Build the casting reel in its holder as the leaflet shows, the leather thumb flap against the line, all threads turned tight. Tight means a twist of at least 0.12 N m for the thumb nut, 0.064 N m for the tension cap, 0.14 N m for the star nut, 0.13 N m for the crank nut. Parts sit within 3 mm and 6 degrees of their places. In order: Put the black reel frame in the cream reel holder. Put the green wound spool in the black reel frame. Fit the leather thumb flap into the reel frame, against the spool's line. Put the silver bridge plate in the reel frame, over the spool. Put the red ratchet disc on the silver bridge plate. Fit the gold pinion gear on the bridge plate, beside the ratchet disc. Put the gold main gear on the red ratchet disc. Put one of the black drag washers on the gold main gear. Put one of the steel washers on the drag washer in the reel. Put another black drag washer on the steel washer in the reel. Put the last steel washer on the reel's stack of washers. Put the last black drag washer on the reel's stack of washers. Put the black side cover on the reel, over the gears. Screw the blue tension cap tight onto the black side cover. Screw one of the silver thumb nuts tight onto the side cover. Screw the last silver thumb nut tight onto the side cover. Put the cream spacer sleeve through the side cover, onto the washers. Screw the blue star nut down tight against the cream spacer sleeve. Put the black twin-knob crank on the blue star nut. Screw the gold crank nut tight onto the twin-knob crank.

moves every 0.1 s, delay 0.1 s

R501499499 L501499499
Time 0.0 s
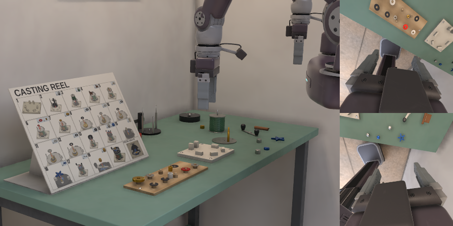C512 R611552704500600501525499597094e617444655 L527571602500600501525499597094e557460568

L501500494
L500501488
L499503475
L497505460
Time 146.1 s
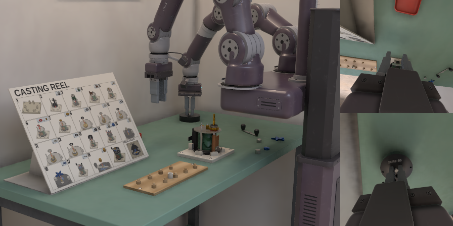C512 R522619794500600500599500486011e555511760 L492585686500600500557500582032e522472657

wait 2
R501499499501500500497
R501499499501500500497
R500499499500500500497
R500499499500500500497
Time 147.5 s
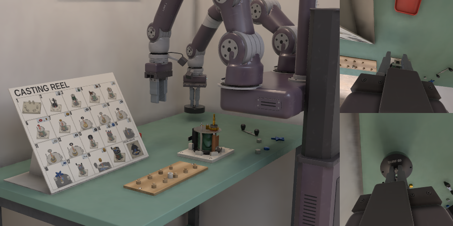C512 R529608795500600501599500486011e561500758 L492585686500600500557500582032e522472657

R541471500499500500497
R534476500499500499497
R527481500500500499497
R518487499500500499497
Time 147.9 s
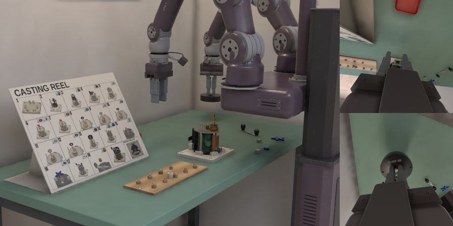C512 R545596795499600500599501486011e572487757 L492585686500600500557500582032e522472657

R511492499500500499497
R506496499500500499497
R503498499500500500497
R501499499500500500497
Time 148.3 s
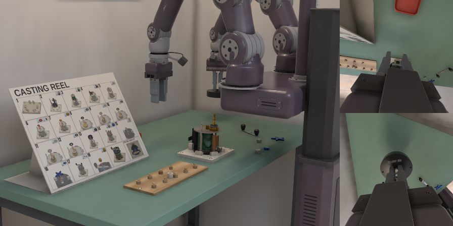C512 R551593795500600500599500486011e576484755 L492585687500600500557500582032e522472657

R500499499500500500497
R500499499500500500497
B497504500
B493511500
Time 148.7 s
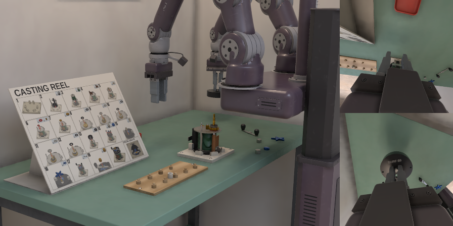C512 R551593795500600500599500486011e576484755 L492585687500600500557500582032e522472657

B487519499
R500496495500500500497 B482527499
R500497495500500500497 B476534499
R501497497501500500497 B472540499
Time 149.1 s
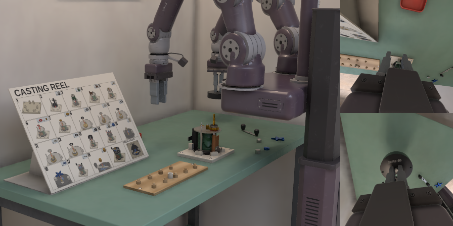C512 R551593787500600499599500486011e576483747 L492585679500600500557500582032e522472648

R501499499501500500497 B468547499
R501499498500500500497 B466551499
R500499498500500500497 B463555499
R500498498500500500497 B461557499
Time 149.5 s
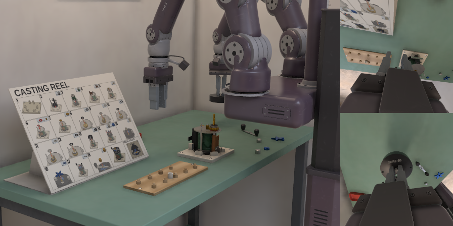C512 R552593764500600500599500485011e576484724 L492585656500600500557500582032e522472626

B460559499
R500498499500500500497 B460559498
R500499500500500500497 B460559498
R500499499501500500497 B461557498
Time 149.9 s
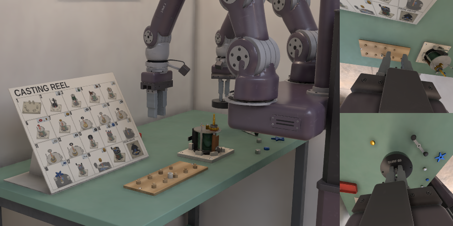C512 R552593734500600500599500485011e576484695 L492585626500600500557500582032e522472597

B463554499
B466550499
R501499499500500500497 B470544499
R501500502499500500497 B473540499
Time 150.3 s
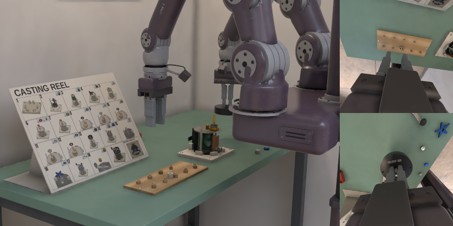C512 R552592706500600501599500484011e576484667 L492585599500600500558500582032e522472570

R501500501499500500497 B477533499
R501500500500500500497 B483525499
R501500501500500500497 B488517500
B493510500
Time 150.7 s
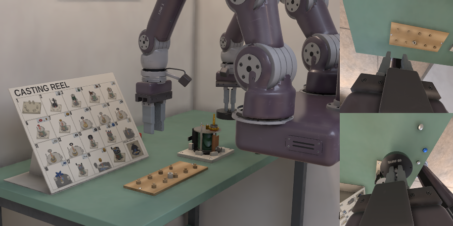C512 R552592689500600500599500484011e576484650 L491585581500600500558499581032e521472553

R501500502500500500497
R501500501500500500497
hold
R500499499500500500497
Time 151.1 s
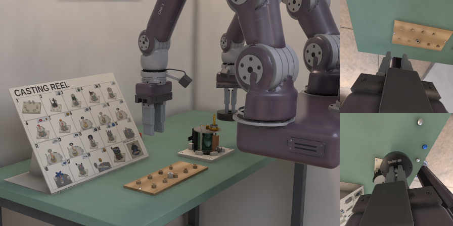C512 R552593687500600500599500484011e576484647 L491585579500600500558500581032e521472550

R501497498500500500497
R501498497500500500497
R500499498500500501497
R500499499500500500497
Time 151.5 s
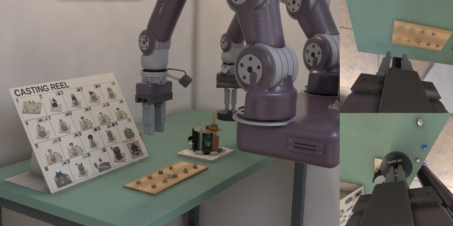C512 R552593687500600500599500484011e576484647 L492585579500600500558500581032e521472550

hold
R501499499500500500497
R500498498500499500500
R498494496500495500500
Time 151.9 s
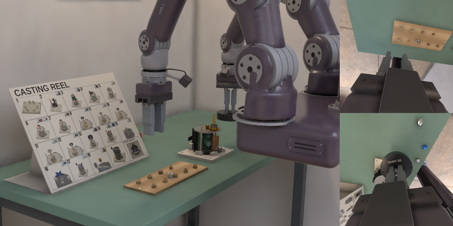C512 R552593687500600500599500484011e576484647 L491585579500600500558500581032e521472550

R494488493500489500500
R488480486500478500500
R482473481500467501500
R478471476500459501500
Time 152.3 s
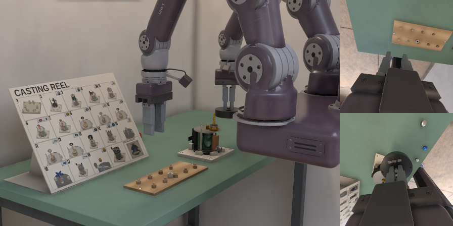C512 R550589684500600500600500501011e576481644 L492585579500600500558500581032e521472550

R476473474500454500500
R474479472499454500500
R474487473499458500500
R477499477499466501500
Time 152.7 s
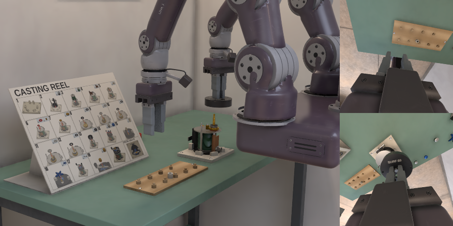C512 R540578674500600500580499559011e574475635 L492585579500600500558500581032e521472550

R484509483499477501500
R492513490500488501500
R498510496
R501506499500500500497
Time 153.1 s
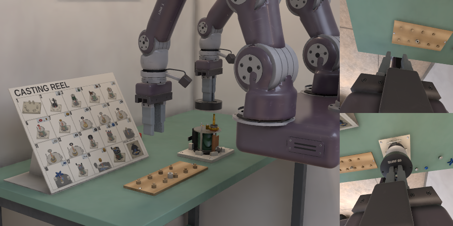C512 R532580667500600500554500584011e569476632 L491585579500600500558500581032e521472550

hold
hold
hold
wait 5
R501502500501500501500
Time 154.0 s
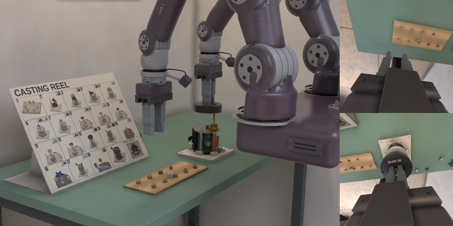C512 R532582667500600500554500584011e569477633 L491585579500600500558500581032e521472550

R502505501
R502510500
R501514500
R500518499
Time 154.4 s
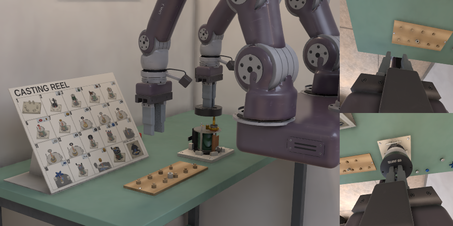C512 R533586668499600501554500584011e568478633 L492585579500600500558500581032e521472550

R500520499
R501516499
R501511499
hold
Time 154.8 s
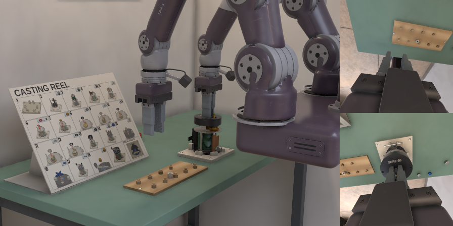C512 R532593668499600501554500584011e565482636 L491585579500600500558500581032e521472550

hold
hold
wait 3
R500502499500499500500
R500505499500499500497
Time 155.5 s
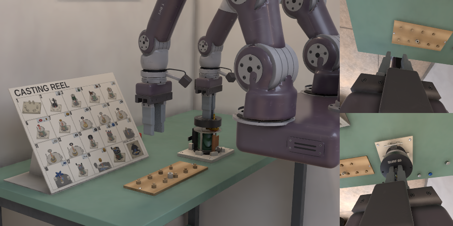C512 R532594668499600501554500584011e565483636 L491585579500600500558500581032e521472550

R500505499500500500497
R500504499500500500497
R501502499
hold
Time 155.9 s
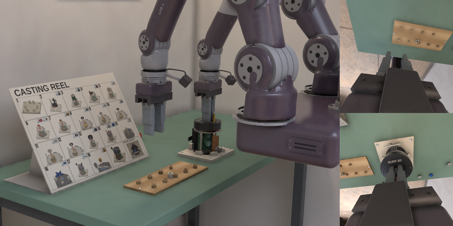C512 R532597667499600500553500585011e564485637 L491585579500600500558500581032e521472550

hold
R500499499500500500497
R500499499500500500497
R501499500500500500497
hold
R500499499500500500497
R500499499
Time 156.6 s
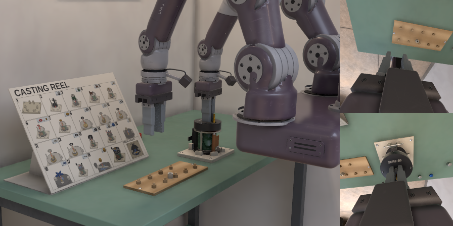C512 R532597668499600500553500585011e564485638 L491585579500600500558500581032e521472550

R501501499
R501503500500500501497
hold
hold
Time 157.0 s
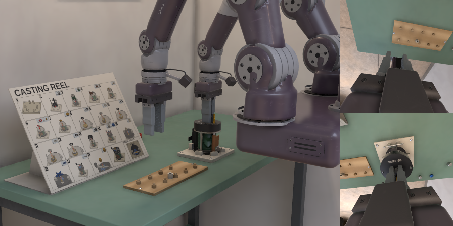C512 R532597668499600500553501585011e564485638 L491585579500600500558500581032e521472550

hold
R500500499500500500511 L500498495
L499497489
R501494499 L497496479
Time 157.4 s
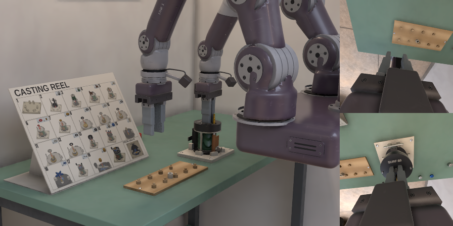C512 R532598668499600500553500585019e564485638 L491585579500600500558500581032e521472549

R502486500500499500510 L495495472
R506474501501493500500 L495495472
R514467503500486500500 L496495475
R532476509500481500500 L498496482
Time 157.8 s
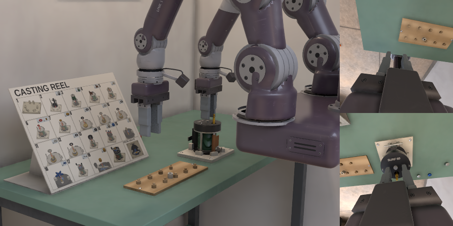C512 R533592668499600501550500587032e566482636 L489584569500600501558499581032e522469543

R548491515500480500500 L499497489
R556505519500480499500
R558514519500480499500
R555522518500480499500
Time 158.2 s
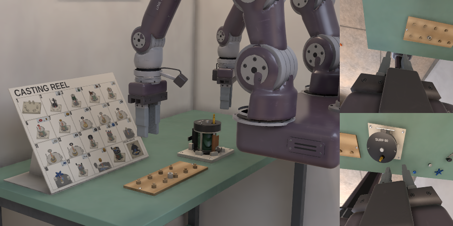C512 R550587673499600500524500597032e577476637 L488582564500600500558500581032e522468540

R553527516500480499500
R549529515500481499500
R545532513501483499500
R534534510501487500500
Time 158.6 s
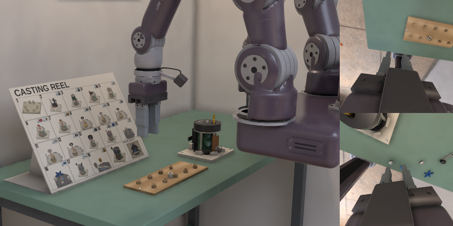C512 R572598681499600499496501600032e586481647 L488583564500600500558500581032e522468541

R523535506501491500500
R513533503501495499500
R507529500 L500500498
R503521499
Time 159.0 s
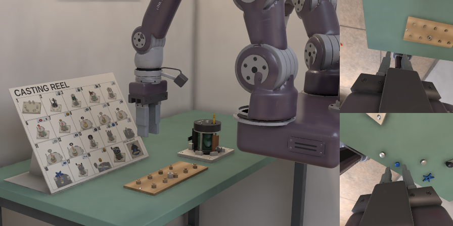C512 R582612684500600500481500598032e590491656 L488583564500600500558500581032e522468541

R501513499
hold
hold
hold
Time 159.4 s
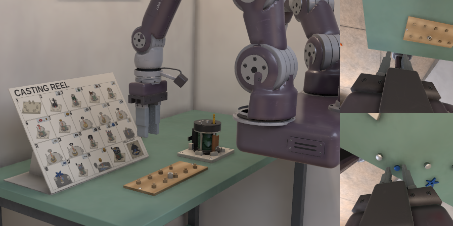C512 R583619684500600500481500598032e590497659 L488583564500600500558500581032e522468541

hold
hold
L500500498
hold
hold
hold
L500499499
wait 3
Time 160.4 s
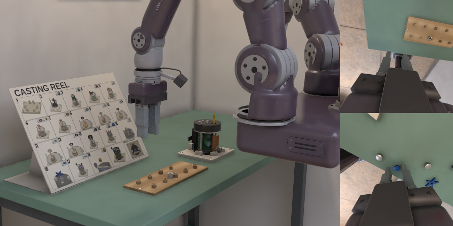C512 R583618684500600500481500598032e590497659 L488583564500600500558500581032e522468541

R500502498500491500500
R500505497500483500500
R500510497500482500500
R500513498500485501500
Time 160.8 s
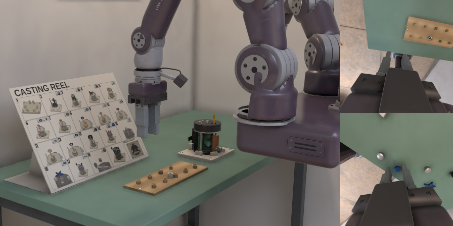C512 R583620684500600500467500594032e590498659 L488583564500600500558500581032e522468541

R500513499500491501500
R501510499500497500483
hold
R500501499
